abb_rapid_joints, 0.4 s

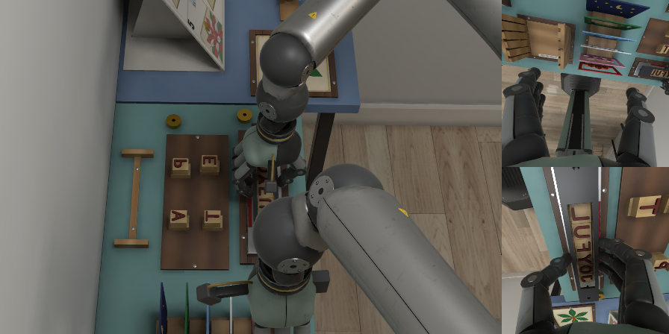R joints 105 67 -117 116 -75 -3 142, 450 -369 46, 4 -2 -100, 100 -7 4, 38, tips 0 -29 144, 23 26 147, 0 26 146, -23 26 147. L joints 131 4 -114 96 -65 39 -88, 485 -28 250, 0 0 -100, 0 -100 0, 126, tips 0 76 145, 23 -74 147, 0 -74 147, -23 -74 147. Torso joints 709. Base. Camera 597 361 1214, -9 -54 -84, -99 9 5
T_ROB_R: MoveAbsJ [105.3,67.0,-117.1,116.1,-74.9,-3.0,141.8], vmax, fine, tool0;
T_ROB_R: g_MoveTo 37.7;
T_ROB_R: Set_thumb [0.0,-29.0,144.4];
T_ROB_R: Set_index [23.0,26.4,146.5];
T_ROB_R: Set_middle [0.0,26.5,146.3];
T_ROB_R: Set_ring [-23.0,26.5,146.6];
T_ROB_L: MoveAbsJ [131.2,4.1,-114.1,95.9,-65.0,38.7,-88.4], vmax, fine, tool0;
T_ROB_L: g_MoveTo 126.1;
T_ROB_L: Set_thumb [0.0,75.7,144.9];
T_ROB_L: Set_index [23.0,-74.1,146.5];
T_ROB_L: Set_middle [0.0,-74.1,146.5];
T_ROB_L: Set_ring [-23.0,-74.1,146.5];
Set_torso [709.1];
Set_base [0.0,0.0,0.0];

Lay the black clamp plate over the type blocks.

T_ROB_R: MoveAbsJ [105.2,67.7,-117.0,116.5,-74.4,-3.1,141.9], vmax, fine, tool0;
T_ROB_R: g_MoveTo 22.7;
T_ROB_R: Set_thumb [0.0,-11.9,139.4];
T_ROB_R: Set_index [23.0,17.4,144.5];
T_ROB_R: Set_middle [0.0,17.5,144.3];
T_ROB_R: Set_ring [-23.0,17.4,144.6];
T_ROB_L: MoveAbsJ [131.2,4.1,-114.0,96.0,-65.0,38.7,-88.3], vmax, fine, tool0;
